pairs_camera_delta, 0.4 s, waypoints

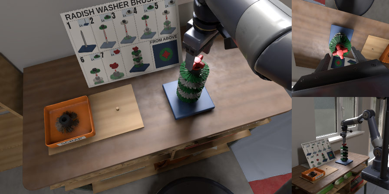R 150 -115 573, 7 46 89, -70 66 -29, 70. Base. Camera 718, -6 -46 -88

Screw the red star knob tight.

position x=+5 y=-6 z=-73 | base forward=+0 left=+0 turn_left=+0.0
